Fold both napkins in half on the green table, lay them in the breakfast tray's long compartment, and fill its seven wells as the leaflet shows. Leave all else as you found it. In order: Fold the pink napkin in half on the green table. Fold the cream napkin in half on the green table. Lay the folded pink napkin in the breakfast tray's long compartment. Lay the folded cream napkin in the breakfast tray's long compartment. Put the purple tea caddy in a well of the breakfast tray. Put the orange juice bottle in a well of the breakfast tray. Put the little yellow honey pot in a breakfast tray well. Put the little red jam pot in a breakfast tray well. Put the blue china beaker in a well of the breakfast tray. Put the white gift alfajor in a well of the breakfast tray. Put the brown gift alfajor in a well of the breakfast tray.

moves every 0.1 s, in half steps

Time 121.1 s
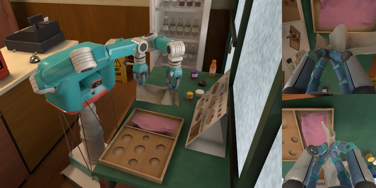C533 R495651509503600502592497540001t500492625i510500621m500507624r490500623e434596465 L536650493500600500408500460003t500507624i507500624m500491625r490500623e510612559

L499498501
hold
B500500500
hold
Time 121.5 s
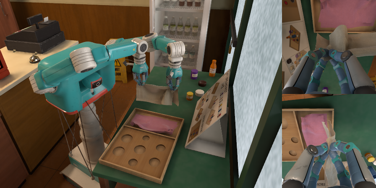C533 R495651508503600502592497539001t500492625i510500621m500507624r490500623e433596466 L536651492500600500408500461003t500507624i507500624m500491625r490500623e510612559

hold
R500498503 L503496503
R504500504 L505500506500498500500
hold
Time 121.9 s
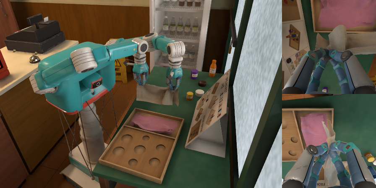C533 R495651509503600502592497540001t500492625i510500621m500507624r490500623e434596466 L537651493500600500409500459003t500507624i507500624m500491625r490500623e510612560

R494494503 L493494501
L496498496500502500500
R500500494 L500500494
R499498499
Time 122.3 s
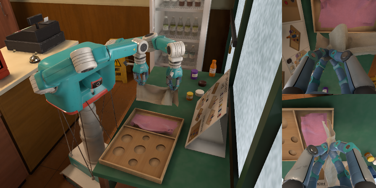C533 R496651509503600502592497540001t500492625i510500621m500507624r490500623e434596465 L537651493500600500408500460003t500507624i507500624m500491625r490500623e510612559

hold
hold
L499496501
hold
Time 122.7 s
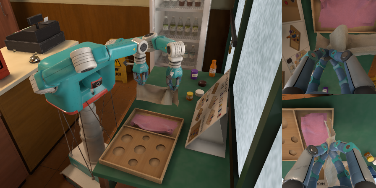C533 R495651509503600502592497540001t500492625i510500621m500507624r490500623e434596465 L537651493500600500408500460003t500507624i507500624m500491625r490500623e510612559

L497496500
R497496500
hold
hold
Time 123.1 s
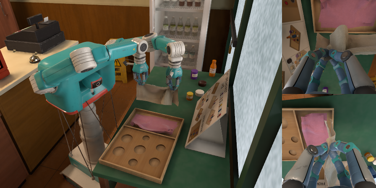C533 R495651509503600502592497540001t500492625i510500621m500507624r490500623e434596465 L536651492500600500408500460003t500507624i507500624m500491625r490500623e510612559

R499498501
hold
hold
hold
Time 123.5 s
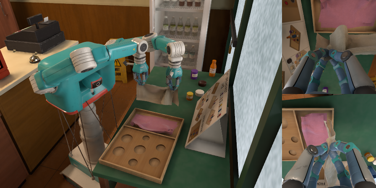C533 R495651509503600502592497540001t500492625i510500621m500507624r490500623e434596465 L536651493500600500408500460003t500507624i507500624m500491625r490500623e510612559

hold
hold
hold
hold
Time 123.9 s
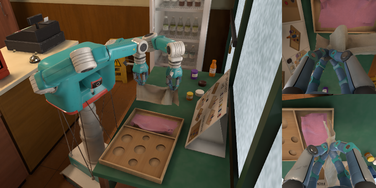C533 R495651509503600502592497540001t500492625i510500621m500507624r490500623e434596465 L536651493500600500408500460003t500507624i507500624m500491625r490500623e510612559

hold
R499508501 L499508501
R499520501 L499520501
R500536503497500503500 L500536503
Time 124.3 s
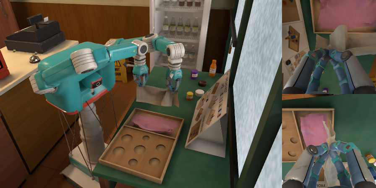C533 R495654509503600502592497540001t500492625i510500621m500507624r490500623e435597465 L536654493500600500408500460003t500507624i507500624m500491625r490500623e511613559

R503546503495500507500 L501546504
R501550504 L501550504
R501550501e510520499 L501552501
R499552501e507516499 L500550500
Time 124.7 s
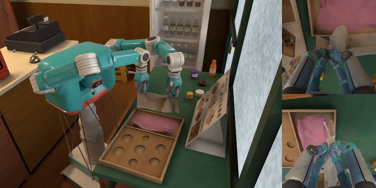C533 R496666509500600500592500540001t500492625i510500621m500507624r490500623e438602466 L537666493500600500408500460003t500507624i507500624m500491625r490500623e514619562

R499552501 L500550500
R495550491 L495550491
R491548478 L490548480
R485546465 L485546468
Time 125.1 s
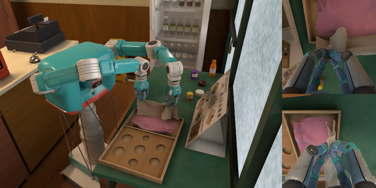C533 R495676507500600500592500540001t500492625i510500621m500507624r490500623e439607463 L536675491500600500408500460003t500507624i507500624m500491625r490500623e514625560

R482544459 L482544459
R481544458 L480544456
R480544456 L480544456
R480542456e489512467 L481544455494500497500
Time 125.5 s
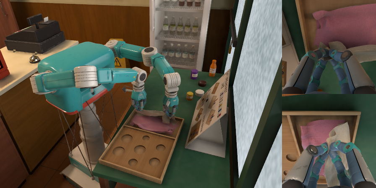C533 R491688496500600500592500540001t500492625i510500621m500507624r490500623e437611454 L532687480500600499408500460003t500507624i507500624m500491625r490500623e508631550

R480542456 L480542456490500495500
R481542458 L481542458488500492500
R482542459 L482540459488500492500
R485532468 L485530468
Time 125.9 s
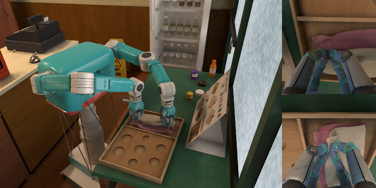C533 R487697487500600500592500539001t500492625i510500621m500507624r490500623e434614447 L529696471505600492408501460003t500507624i507500624m500491625r490500623e504637545

R488520481 L491520481
R495506491 L495508491
R497500497
L499496501
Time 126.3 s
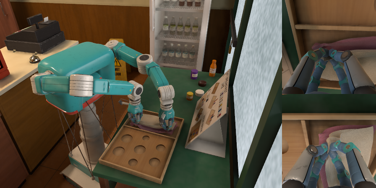C533 R487699485500600500592500540001t500492625i510500621m500507624r490500623e433615445 L528699469505599491408501460003t500507624i507500624m500491625r490500623e501639542

hold
hold
hold
hold
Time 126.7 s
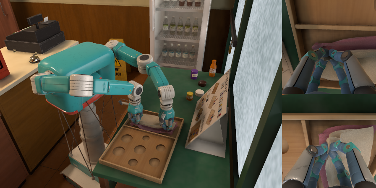C533 R487699485500600500592500540001t500492625i510500621m500507624r490500623e433615445 L528699469505599491408501460003t500507624i507500624m500491625r490500623e501639542

R499496501494500503500t500516491r515500491 L499496501494500503500i482500489
R497496500488500505500t500510493i493500495m500487491r510500493 L497496500488500505500t500492494i489500492m500514491r511500493
R499494499486500505500t500497497i503500499m500502497r498500498 L499496499484500506500t500504498i503500497m500500496r499500498
R499494496483500505500t500487498i511500501m500514499r489500500 L496494496481500506500t500514499i513500499m500489498r489500500
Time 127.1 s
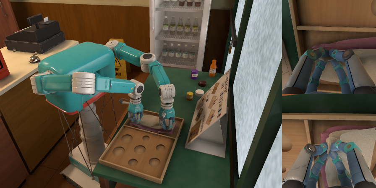C533 R486699485497600493592505540003t500491624i510500621m500508623r490500622e435615448 L528698468502599484408495460005t500508623i508500623m500490624r490500622e505639546

R496490493481500506500t500485499i513500503m500516500r487500501e510484529 L495492494481500506500t500515500i515500500m500487499r487500500
R495488491484500506500t500488500m500515501r489500502 L495488491484500506500i514500502m500486501
R494486487488502505500t500495500m500507501r494500501 L494484487488500505500i507500501m500493501r494500501
R491486484t500499500i502500500r498500500 L491484484r498500501
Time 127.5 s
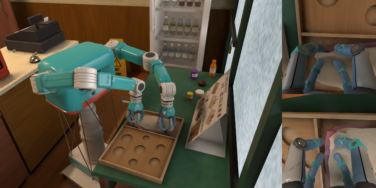C533 R485697482493598482592514538033t500477623i523500623m500523623r477500623e437612453 L526696465498596472409487461033t500523623i523500623m500477623r477500623e509639550

R491480484504500499500 L494480484504500499500
R491476487513498494500t500501500 L492474485513500494500t500499500m500501500
R493468490519500491500 L492468488519502491500
R496464496520500493500 L495466494519500491500
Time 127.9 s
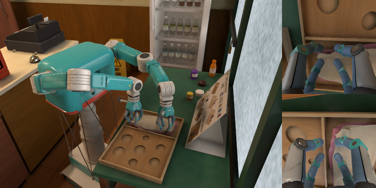C533 R484691479497600492592506539032t500477623i523500623m500523623r477500623e432610446 L525691463502598482408494461032t500522623i523500623m500477623r477500623e501637542

R496466498514500495500 L497470500509498489500
R494468500510500496500 L498478504501500489500
R480458499507500496500e471474480 L502478509498500491500
R459448494506500497500e457462474 L504476513500500497500t500505500i504500500m500495500r496500500
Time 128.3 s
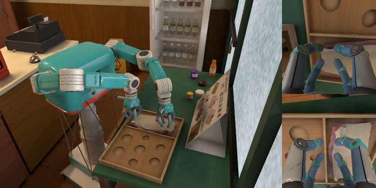C533 R481684479500600499592500539032t500478623i523500623m500523623r477500623e426606440 L526687464508598484408501460032t500522623i523500623m500477623r477500623e500633542

R435438488e442454469 L518478543506500503500t500513500i512500500m500487500r487500500
R420436486e431454465 L534484580510500505500t500518500i518500500m500482500r482500500
R416434487e424454466 L546492601511500506500
R414434486 L543494604512500508500
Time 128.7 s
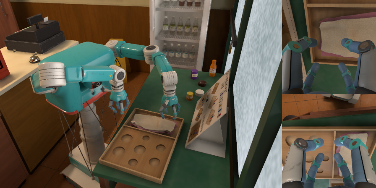C533 R465670475500600500592500540032t500478623i523500623m500523623r477500623e412596433 L533684481504599491408500460065t500540623i539500623m500461623r461500623e511630554

R413434484 L543496601512500508500m500496500
R416438484 L543496601514500506500
R424444488 L543496601510500505500
R437452490 L543496601506500503500
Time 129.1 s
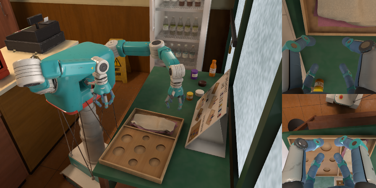C533 R448658472500600500592500539032t500478623i523500623m500523623r477500623e394590427 L543684503500600498408500460069t500541623i542500623m500459623r459500623e520628571

R456464494 L544498603
R473478497 L543496601
R487490498 L543496601
L543496601
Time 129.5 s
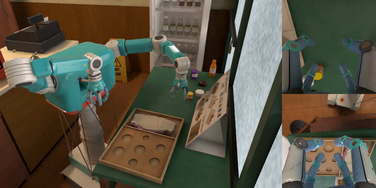C533 R443654471500600500592500540032t500478623i523500623m500523623r477500623e387589425 L552684525500600499408500460069t500541623i542500623m500459623r459500623e525627590

R499496501 L543498601
L543496601e499490576
L543496601
L543496601
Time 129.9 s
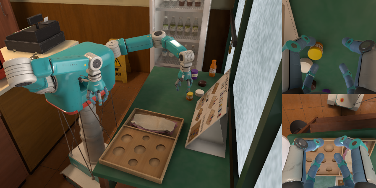C533 R443654471500600500592500540032t500478623i523500623m500523623r477500623e387589426 L562684547500600499408500460069t500541623i542500623m500459623r459500623e525626608

L543496601
L543496601
L543496601
R499498501 L543498601
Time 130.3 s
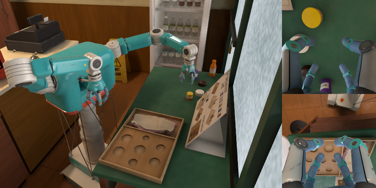C533 R443654471500600500592500539032t500478623i523500623m500523623r477500623e387589426 L571684569500600499408500460069t500541623i542500623m500459623r459500623e522626621

L544496603
L544496603
L543496601
L543496601
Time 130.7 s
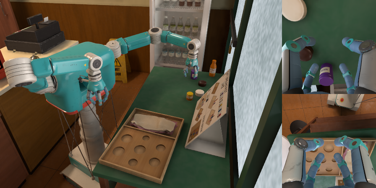C533 R443654471500600500592500539032t500478623i523500623m500523623r477500623e387589426 L580684588500600499408500460069t500541623i542500623m500459623r459500623e519627629

L543498601
L542498600
L537496588
L530496575
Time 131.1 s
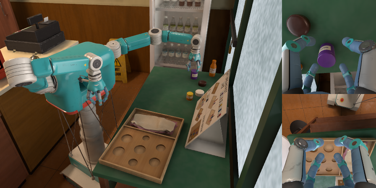C533 R443654471500600500592500539032t500478623i523500623m500523623r477500623e387589426 L590683611500600499408500460069t500541623i542500623m500459623r459500623e519629630

L521496553
L514498533
L506498516
hold
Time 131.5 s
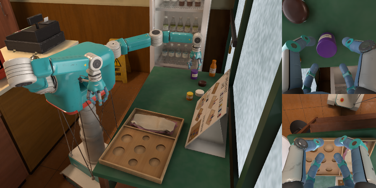C533 R443654471500600500592500539032t500478623i523500623m500523623r477500623e387589426 L593684617500600499408500460069t500541623i542500623m500459623r459500623e520630628

hold
hold
L503506500
L504516502501500501500
L506528503
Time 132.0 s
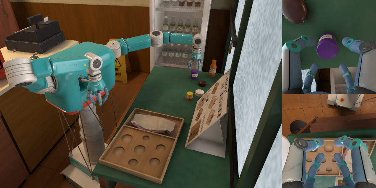C533 R443654471500600500592500539032t500478623i523500623m500523623r477500623e387589426 L593686617500600500408500460069t500541623i542500623m500459623r459500623e521631626

L506536503
L504540502
L501538501
L500530500
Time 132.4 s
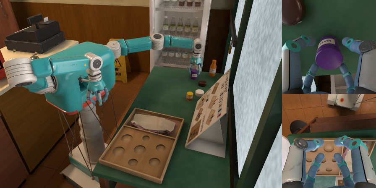C533 R443654471500600500592500539032t500478623i523500623m500523623r477500623e387589426 L594695618499600500408500460069t500541623i542500623m500459623r459500623e522636624

L499520501
L499508501
hold
L499498501
Lt500496500i496500500m500504500r504500500
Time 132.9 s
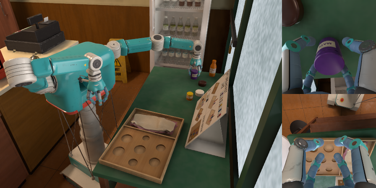C533 R443654471500600500592500539032t500478623i523500623m500523623r477500623e387589426 L594697618500600500408500460069t500541623i542500623m500459623r459500623e522638624

Lt500495500i495500500m500505500r505500500
Lt500495500i495500500m500505500r505500500
Lt500495500i495500500m500505500r505500500
Lt500495500i495500500m500505500r505500500
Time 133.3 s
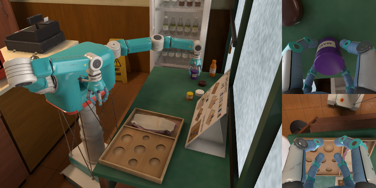C533 R443654471500600500592500539032t500478623i523500623m500523623r477500623e387589426 L594697618500600500408500460057t500535623i536500623m500464623r465500623e522638624

Lt500495500i495500500m500505500r506500500
Lt500495500i495500500m500505500r506500500
Lt500495500i495500500m500505500r506500500
Lt500495500i495500500m500505500r501500500
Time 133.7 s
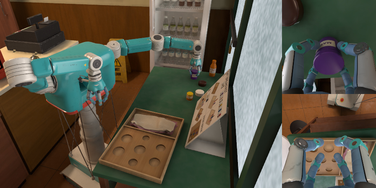C533 R443654471500600500592500539032t500478623i523500623m500523623r477500623e387589426 L594697618500600500408500460047t500530623i531500623m500469624r470500624e522638624

Lt500499500i499500500m500502500r502500500
Lt500494498i491500497m500510497r511500497
Lt500488495i482500493m500519492r520500492
Lt500483493i476500490m500525489r525500489
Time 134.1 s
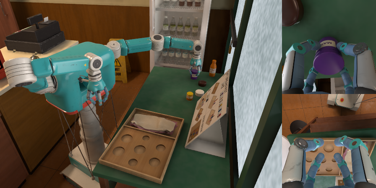C533 R443654471500600500592500539032t500478623i523500623m500523623r477500623e387589426 L594697618500600500408500460044t500528623i529500623m500470623r471500623e522638624

Li477500491
Lt500485494
Li478500491
hold
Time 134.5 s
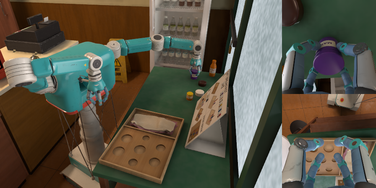C533 R443654471500600500592500539032t500478623i523500623m500523623r477500623e387589426 L594697618500600500408500460044t500528623i529500623m500471623r472500623e522638624

hold
L497486500
L497472500
L489452497
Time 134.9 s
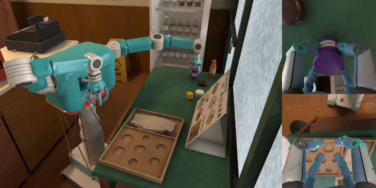C533 R443654471500600500592500539032t500478623i523500623m500523623r477500623e387589426 L594694618500600500408500460044t500528623i529500623m500471623r472500623e522636624

L474438489e482454540
L451440479e469444561
Re497498503 L432448473
L425458471
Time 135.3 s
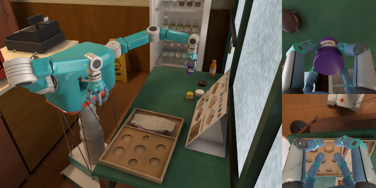C533 R443654471500600500592500539032t500478623i523500623m500523623r477500623e387588426 L583682613500600500408500460044t500528623i529500623m500471623r472500623e516626636

L431460471
L446472476
L465480483
L482488492
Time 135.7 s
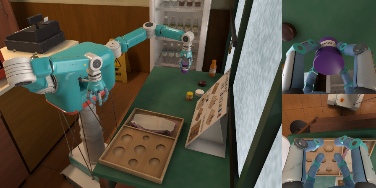C533 R443654471500600500592500539032t500478623i523500623m500523623r477500623e387588426 L573678608500600500408500460044t500528623i529500623m500471623r472500623e510621644

hold
hold
hold
B500500499
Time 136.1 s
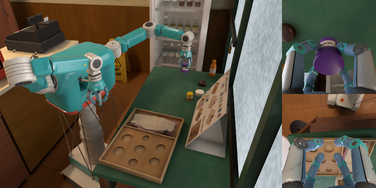C533 R443654471500600500592500539032t500478623i523500623m500523623r477500623e387588426 L573677608499600500408499460044t500528623i529500623m500471623r472500623e510621644

B499500495
B498500488
B497500478
L497496500 B495500469
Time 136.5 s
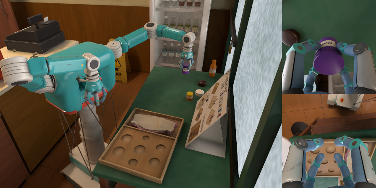C533 R439654470500600500593500536032t500478623i523500623m500523623r477500623e383588427 L574677602499600500407499464044t500528623i529500623m500471623r472500623e512621642

R497498500 L499496499 B494499462
B493498456
L501498499 B492496449
B491495441
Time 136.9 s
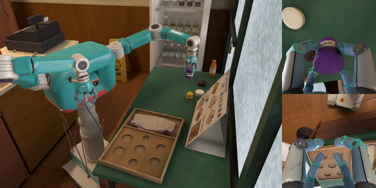C533 R429654469500600500597500526032t500478623i523500623m500523623r477500623e367588432 L577677586499600500404499474044t500528623i529500623m500471623r472500623e520621631

L499498499 B490494432
R497498500 B489492424
L499496499499502499500 B488491416
B488489409
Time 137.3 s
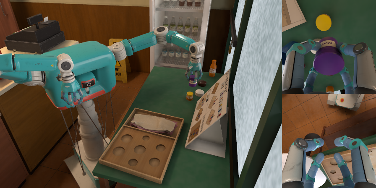C533 R410654469500600500600500507032t500478623i523500623m500523623r477500623e345588443 L578677556500600499400500493044t500528623i529500623m500471623r472500623e530621614

R500498500500502500500 B489487401
R499498499 L499498496 B489486396
R499498499 B488485394
B488482394
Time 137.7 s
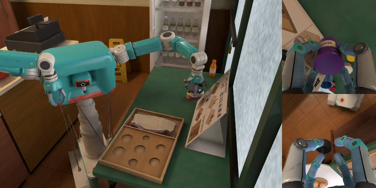C533 R388654473500600500598500483032t500478623i523500623m500523623r477500623e320588463 L572677517500600499401500517044t500528623i529500623m500471623r472500623e538621586

L501498501 B487480393
B487478393
Lt500484494m500523491 B487476392
B488473394
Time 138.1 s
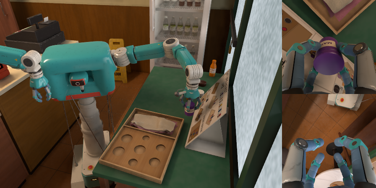C533 R368654481500600500592500460032t500478623i523500623m500523623r477500623e299588488 L557677481500600500408500540044t500528623i529500623m500471623r472500623e541621555

R499498499 B487471398
B487469403
B488466407
B489464412
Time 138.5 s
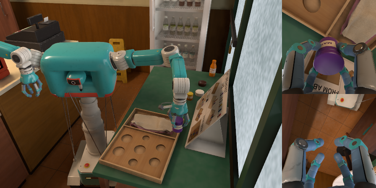C533 R351654492500600500580500441032t500478623i523500623m500523623r477500623e285588514 L535677450499600499419500559044t500528623i529500623m500471623r472500623e536621526

B489462423
L503498503 B489460432
B490458439
B491456445
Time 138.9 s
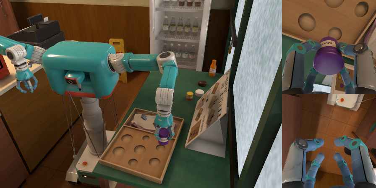C533 R341654501500600500570500429032t500478623i523500623m500523623r477500623e279588534 L517677431499600500429500571044t500528623i529500623m500471623r472500623e529621505

L497498500 B492455456
R501498499 L503498503 B493454471
R503498500500498500500 L506496503500498500500 B494452483
R503496503 L504496504
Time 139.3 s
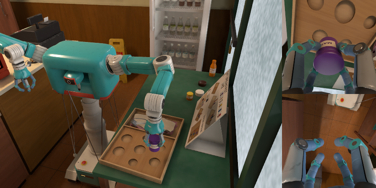C533 R338654504500600500566500425032t500478623i523500623m500523623r477500623e278588544 L509678424500600500434500575044t500528623i529500623m500471623r472500623e524621495

hold
hold
hold
hold
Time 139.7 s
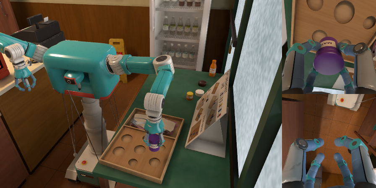C533 R338654505500600500566500425032t500478623i523500623m500523623r477500623e278588545 L508678424500600500434500575044t500528623i529500623m500471623r472500623e524621496

L500496503
hold
hold
L501496501
